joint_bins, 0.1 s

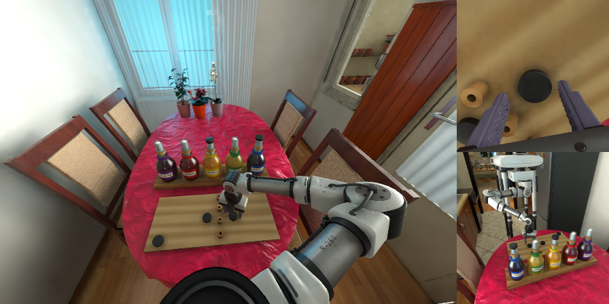R joints 76 96 -113 127 81 -68 84, 596 -107 806, 1 -1 -100, -53 -85 0, 58. Torso joints 663. Base. Head -11 40. Camera 253 -17 1464, 75 -15 -64, -20 -98 0

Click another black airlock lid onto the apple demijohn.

128 126 125 127 125 129 128 135 128 128 128 128 128 128
